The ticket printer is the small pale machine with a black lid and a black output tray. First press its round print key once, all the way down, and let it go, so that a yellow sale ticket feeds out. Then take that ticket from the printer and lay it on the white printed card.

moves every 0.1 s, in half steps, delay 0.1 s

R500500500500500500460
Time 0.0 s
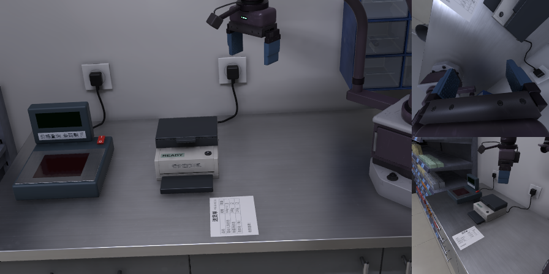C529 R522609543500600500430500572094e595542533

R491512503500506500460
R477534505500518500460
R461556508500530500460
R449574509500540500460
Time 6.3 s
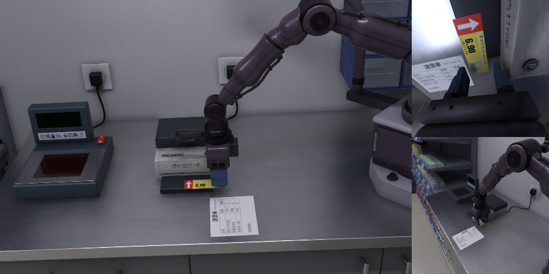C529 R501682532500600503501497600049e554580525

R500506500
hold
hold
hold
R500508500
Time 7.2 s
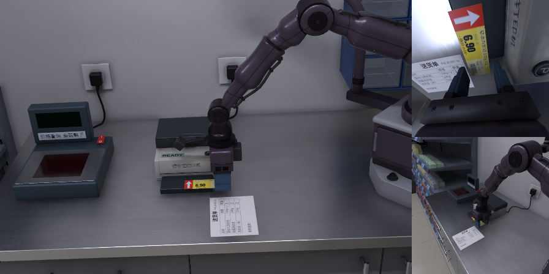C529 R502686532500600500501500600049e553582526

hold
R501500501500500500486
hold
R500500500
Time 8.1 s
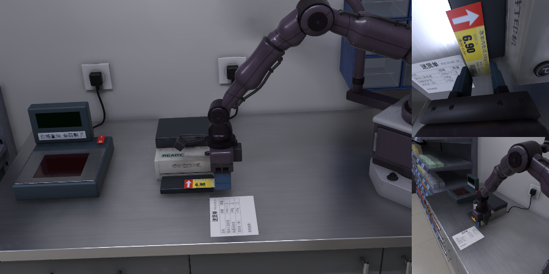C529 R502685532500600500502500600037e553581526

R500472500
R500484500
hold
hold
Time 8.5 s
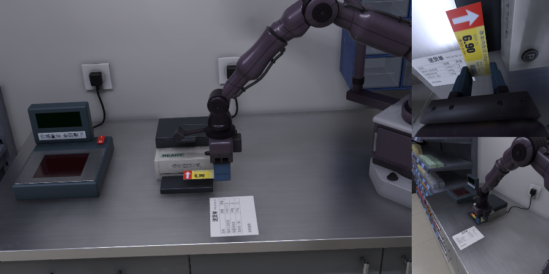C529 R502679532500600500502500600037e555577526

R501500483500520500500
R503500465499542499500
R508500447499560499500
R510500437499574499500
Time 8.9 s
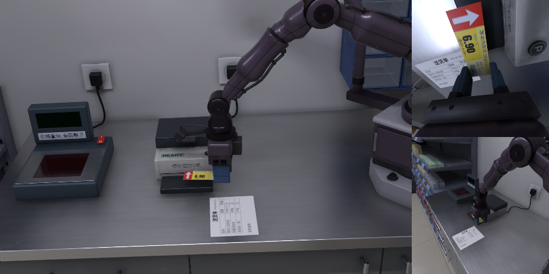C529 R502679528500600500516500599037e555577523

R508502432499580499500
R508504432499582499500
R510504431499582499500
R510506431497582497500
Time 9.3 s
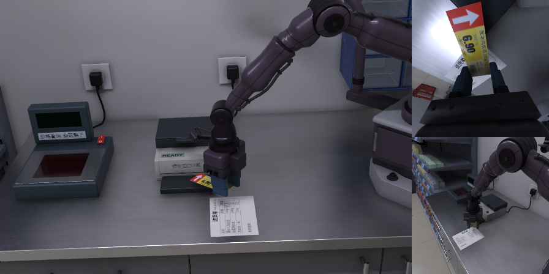C529 R504679514501600498567501574037e557578511

R510508431497582497500
R507510434499578499500
R506512445500564500500
R504514461500548500500
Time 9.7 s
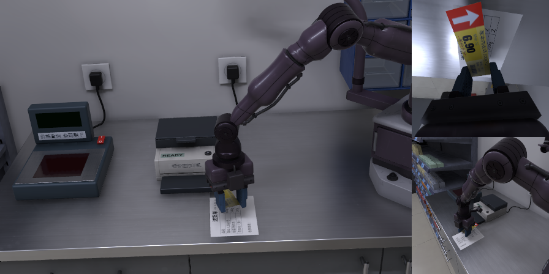C529 R506681499501600497597500523037e561581499

R502516479497526500500
R502516493
R500510500500500500500
hold
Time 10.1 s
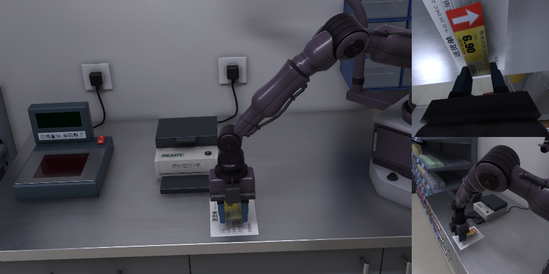C529 R507684494500600496600500501037e561584495

hold
hold
R500510500
R499522499
R499524499500502500500
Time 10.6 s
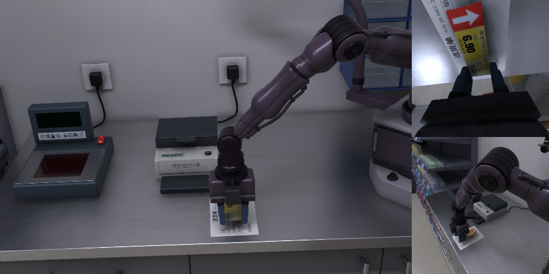C529 R507685494500600496600500501037e561585495

R499518499
R500512500
R500508500
R500504500
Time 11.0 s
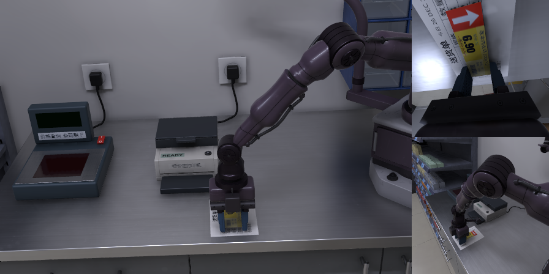C529 R507690494500600496600500500037e560588495

hold
hold
R500500500500500500512
hold
hold
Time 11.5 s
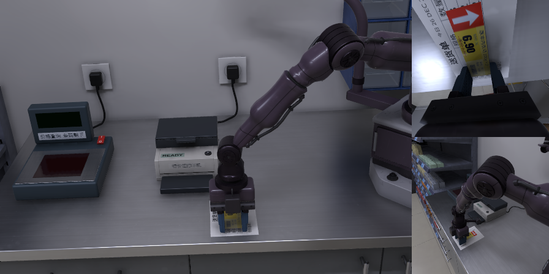C529 R506690494500600496600500500045e560588495

hold
R500490500
R500470500
R500444500500500500530
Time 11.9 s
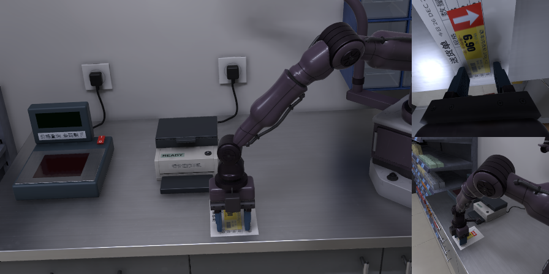C529 R507689494500600496600500500049e560588495

R500422500
R500412500
R500412500
R500426500
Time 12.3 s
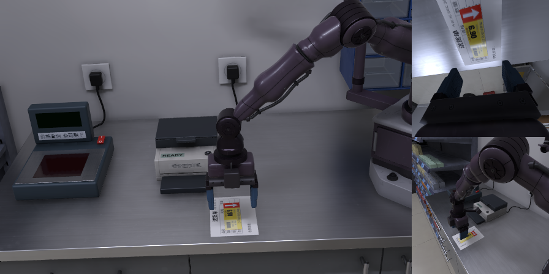C529 R506672494500600496600500500079e565578495

R500444500
R500466500
hold
hold
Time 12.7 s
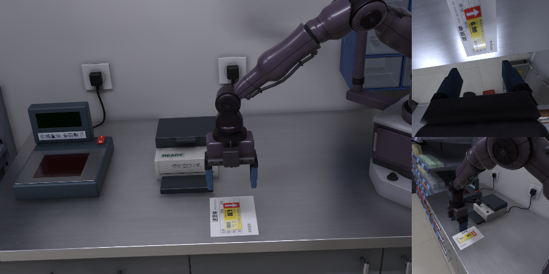C529 R507662494500600496600500500079e569571496

hold
hold
hold
hold
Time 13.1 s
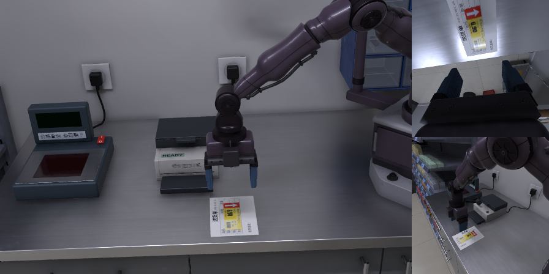C529 R507662494500600496600500500079e569571496

hold
hold
hold
hold
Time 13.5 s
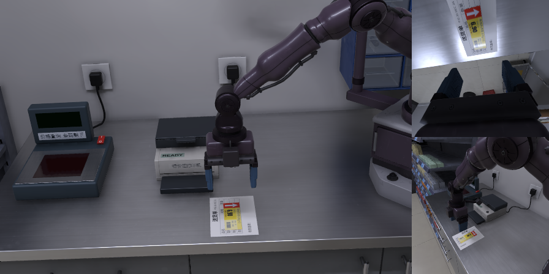C529 R507662494500600496600500500079e569571496

done
